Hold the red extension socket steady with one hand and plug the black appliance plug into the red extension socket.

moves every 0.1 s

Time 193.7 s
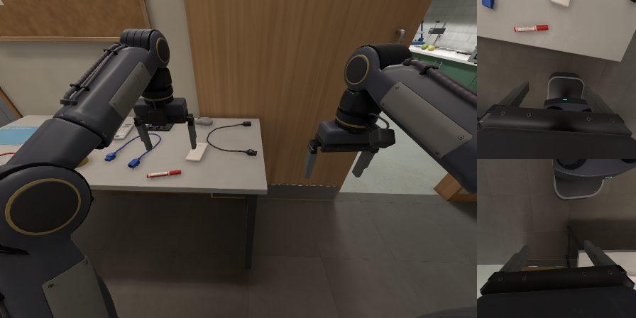C537 R555576333500600500400500496110e576540261 L454573357500600500600500504110e438544286

R500499499 L500499499
B501502500
B504505501
L499500499 B508511502
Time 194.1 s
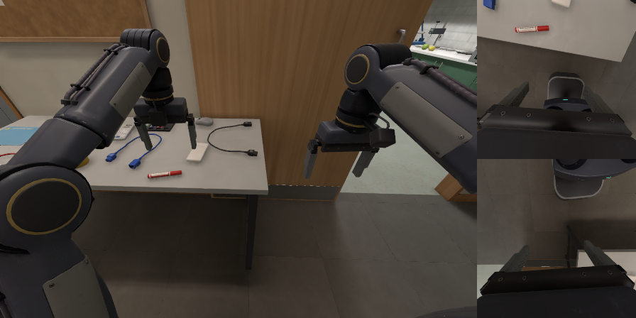C537 R555576333500600500400500496110e576540261 L454572357500600500600500504110e438544286

B512517502
B516524503
B519529504
B522533504
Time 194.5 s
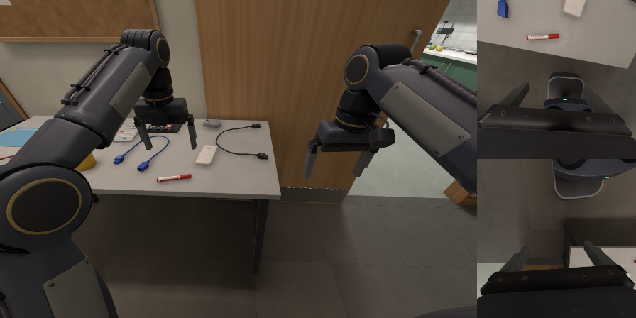C537 R555576333500600500400500496110e578540260 L454573357500600500600500504110e440544285

B526538504
B530543505
B533548507
B535552507
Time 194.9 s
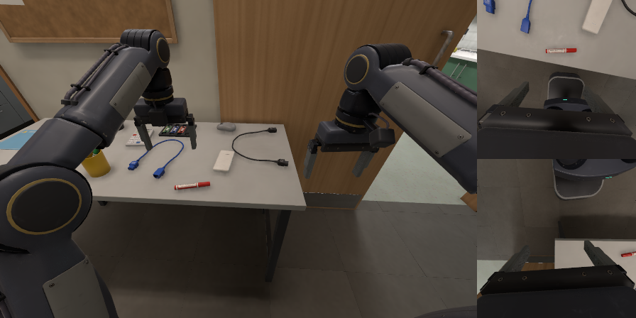C538 R555576333500600500400500496110e579540259 L454573357500600500600500504110e441544285

B536554507
B538556507
B540560508
B542563508
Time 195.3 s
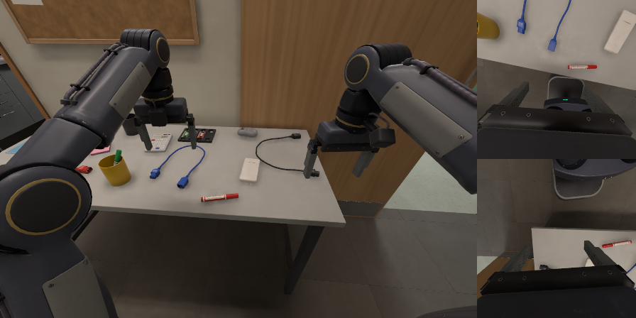C538 R555576333500600500400500495110e580540259 L454573357500600500600500504110e442544284

B542562508
B543563508
B542562508
B543563508
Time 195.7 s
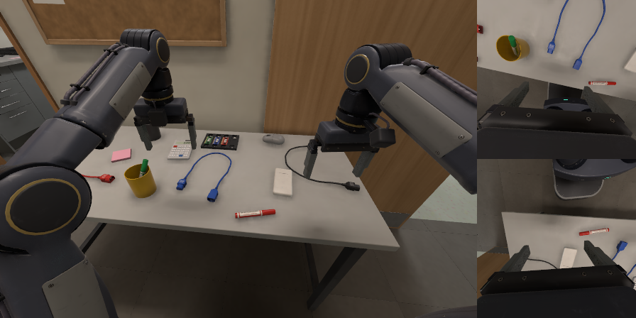C538 R555576333500600500400500496110e580540259 L454573357500600500600500504110e442544284

B541561508
B540559508
B540559508
B538556507
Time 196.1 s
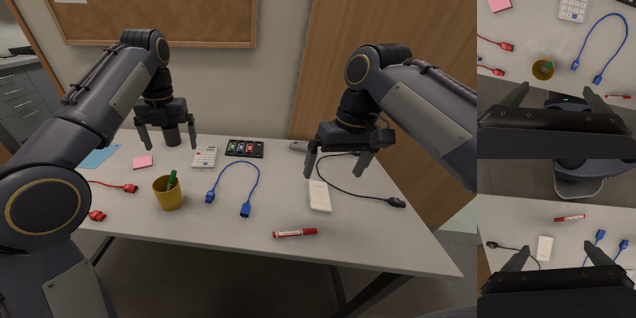C538 R555576333500600500400500496110e579540259 L454573357500600500600500504110e441544284

B535552507
B533548506
B531545506
B527540505
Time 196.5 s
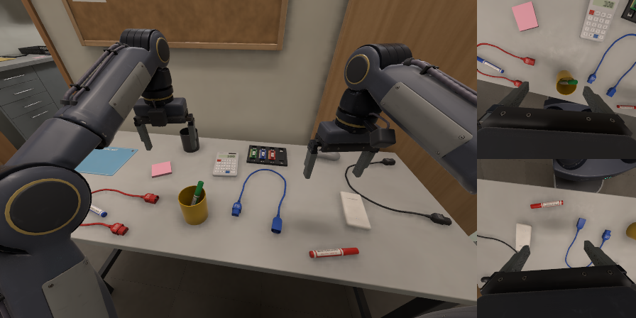C538 R555576333500600500400500496110e579540259 L454573356500600500600500504110e441544285

B523535505
B520530504
B516524503
B513518502
